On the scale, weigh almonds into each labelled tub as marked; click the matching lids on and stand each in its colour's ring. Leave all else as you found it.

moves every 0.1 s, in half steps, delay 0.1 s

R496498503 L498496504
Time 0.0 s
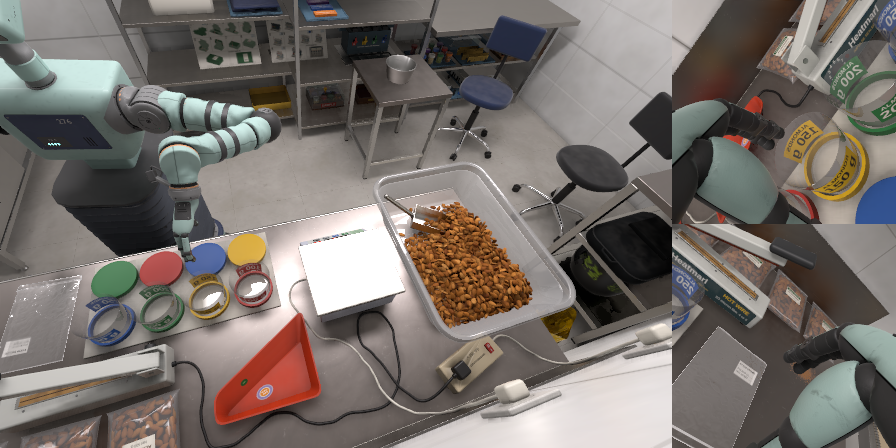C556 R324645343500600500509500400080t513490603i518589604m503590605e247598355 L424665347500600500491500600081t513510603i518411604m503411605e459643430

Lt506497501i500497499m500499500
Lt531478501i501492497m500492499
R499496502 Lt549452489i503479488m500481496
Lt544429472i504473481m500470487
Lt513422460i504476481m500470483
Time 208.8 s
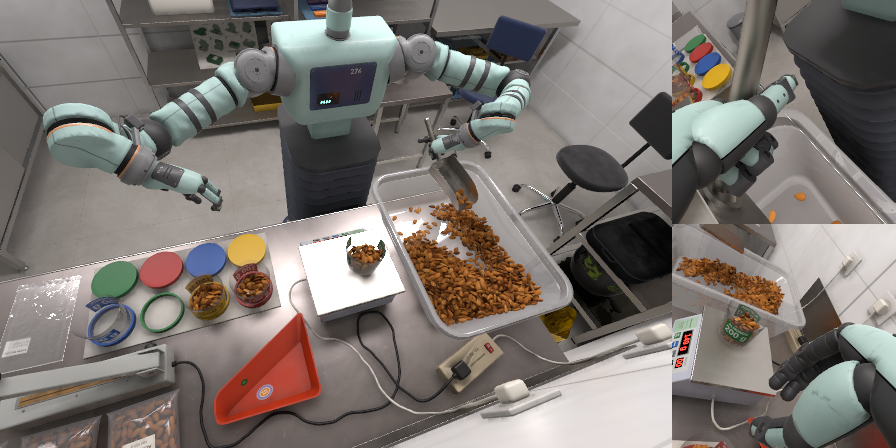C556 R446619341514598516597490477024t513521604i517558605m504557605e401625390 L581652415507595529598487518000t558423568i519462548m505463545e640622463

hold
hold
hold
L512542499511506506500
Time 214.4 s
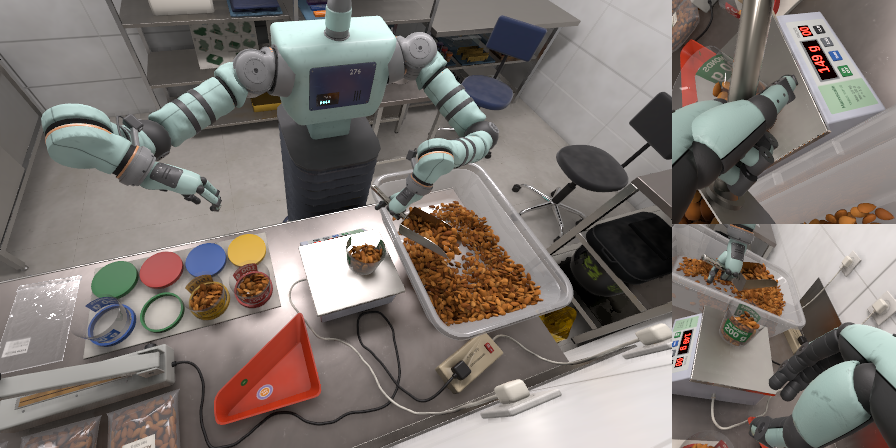C556 R446619341514598516597490477024t513521604i517558605m504557605e401625390 L555668372525596509579474556000t558423568i519462548m505463546e615640427

hold
hold
hold
hold
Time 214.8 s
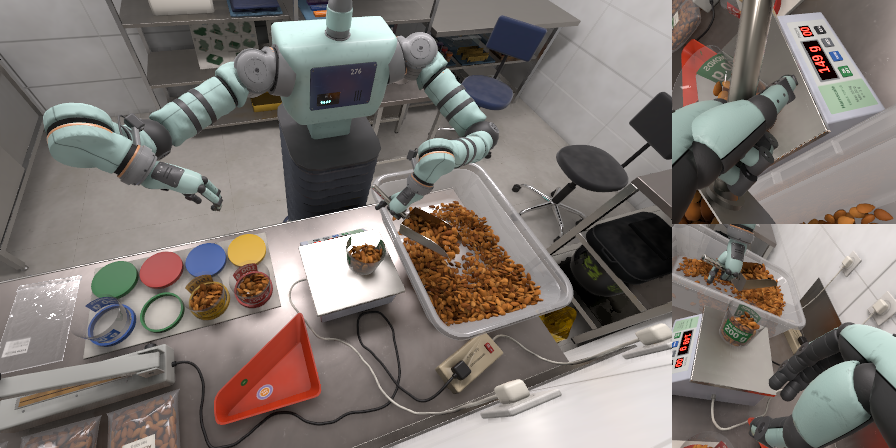C556 R446619341514598516597490477024t513521604i517558605m504557605e401625390 L555668372524597509579475556000t558423568i519462548m505463546e615640427

hold
L506482501489500487500
L502470501480500478500
L471474503483502482500
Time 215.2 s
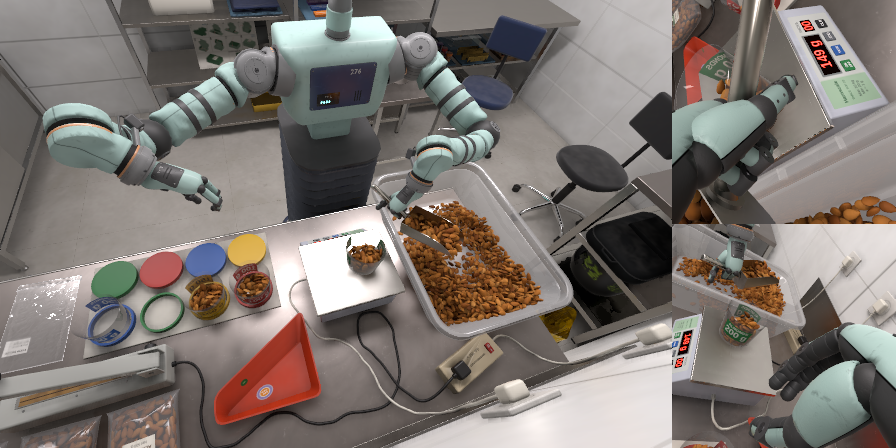C556 R446619341514598516597490477024t513521604i517558605m504557605e401625390 L555666372530595505577473557000t558423568i519462548m505463546e615639427

L437484507490502490500
L416490509496500495500
L408492510e438494455
L406494511e432498457
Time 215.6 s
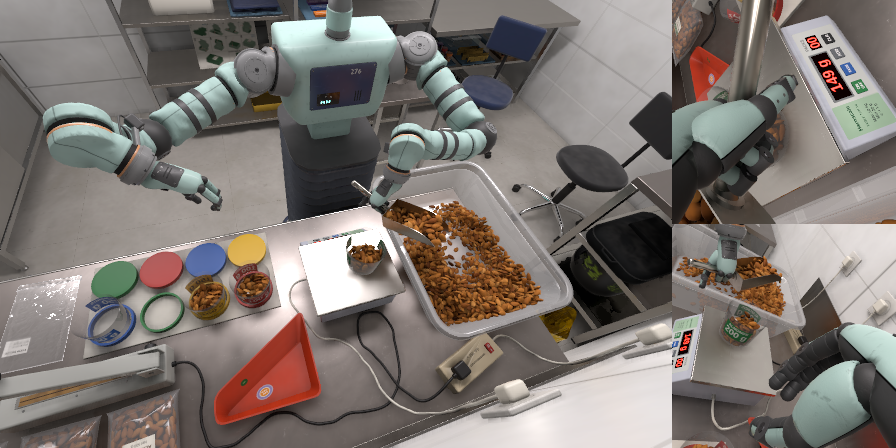C556 R446619341514598516597490477024t513521604i517558605m504557605e401625390 L541664373537593499576471559000t558423568i519462548m505463546e608635419

L405494513
L407492514
L407492514
L405494513e418494475
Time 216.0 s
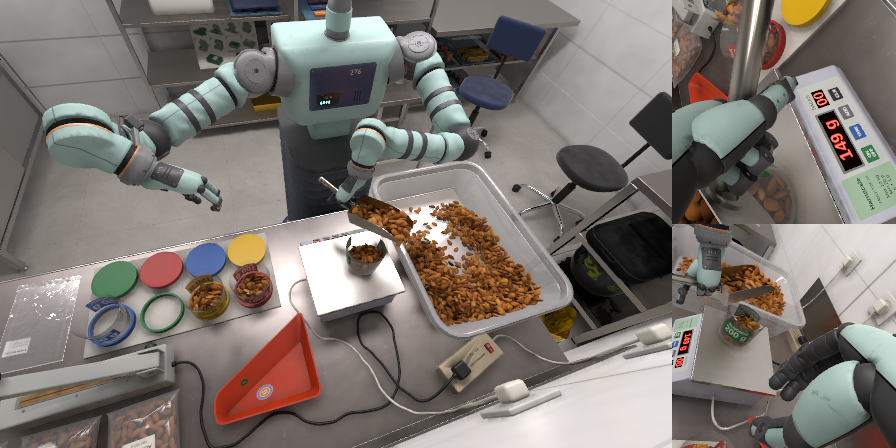C556 R446619341514598516597490477024t513521604i517558605m504557605e401625390 L520663374537593499576471559000t558423568i519462548m505463546e592632410

L408492512
L420490509502502505500
L439488508506502510500
L467484507512500520500
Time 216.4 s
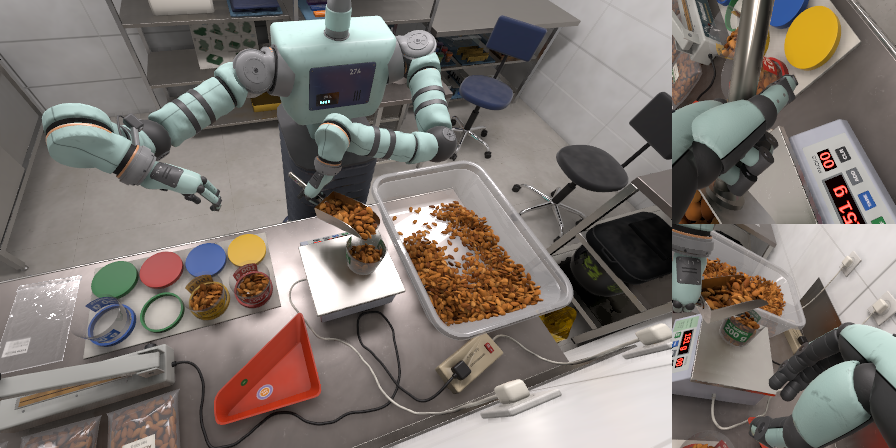C556 R446619341514598516597490477024t513521604i517558605m504557605e401625390 L501662376535594501577471557000t558423568i519462548m505463546e575630405

L493482505516500525500
L504488502511500517500
hold
hold
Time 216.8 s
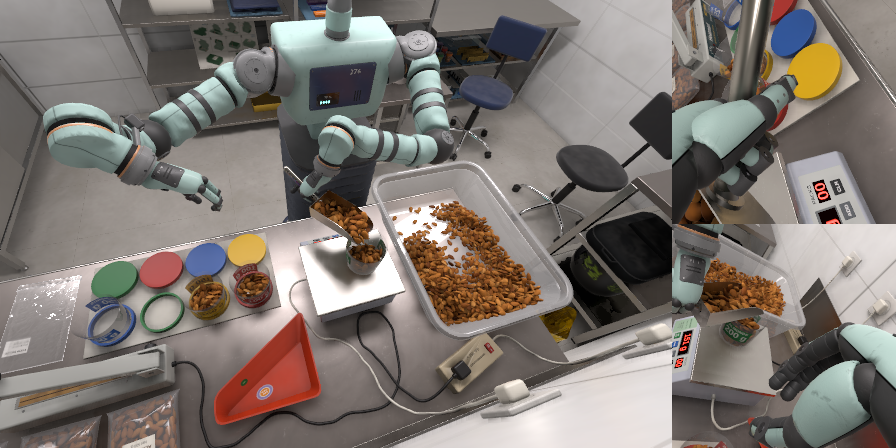C556 R446619341514598516597490477024t513521604i517558605m504557605e401625389 L498661377522597510580476555000t558423568i519462548m505463546e575632406

hold
L501494503
L504492502499500502500
L507482499506500510500
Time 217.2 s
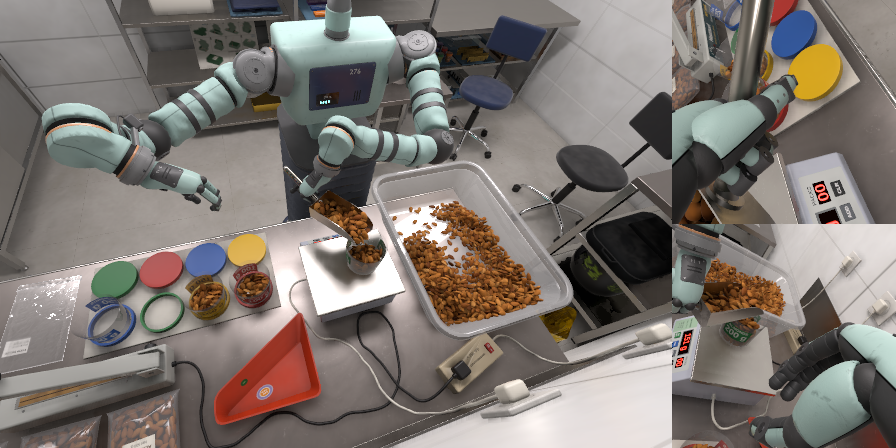C556 R446619341514598516597490477024t513521604i517558605m504557605e401625390 L498660377522597510580476555000t558423568i519462548m505463546e575633406

L511470497514498521500
L514464496518498526500
L514464496518500526500e524496502
L512464495518500526500e521494502
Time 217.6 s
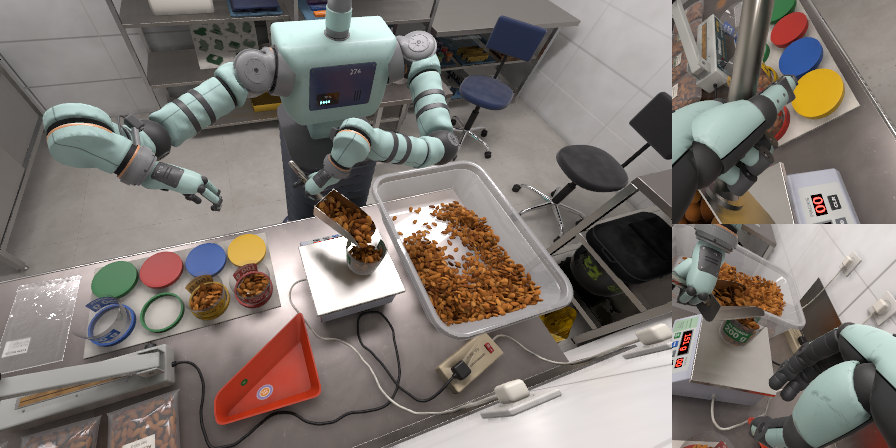C556 R446619341514598516597490477024t513521604i517558605m504557605e401625390 L499655376506598521583483553000t558423568i519462548m505463546e578634407

L509466496517498523500e514502503
L502476501510498515500e504504502
L494490508e496502500
L484496517e489498499
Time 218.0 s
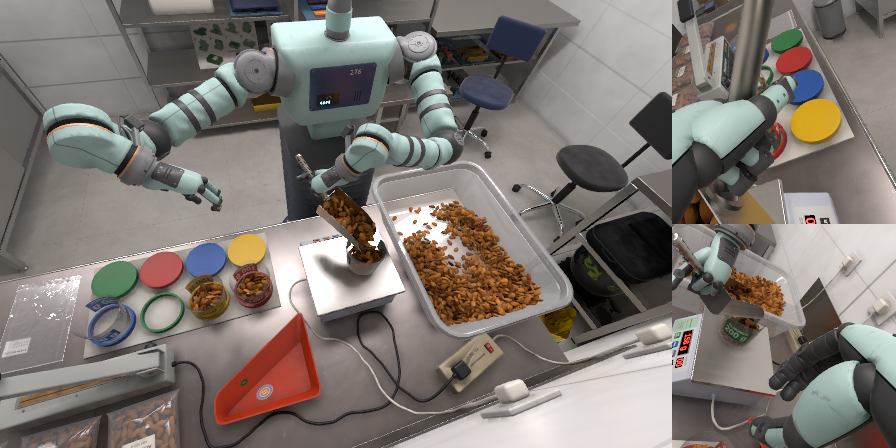C556 R446619341514598516597490477024t513521604i517558605m504557605e401625390 L499650375492595532584490553000t558423568i519462548m505463545e582634407

L484498517e490498497
L515496492
L545494472
L514496496
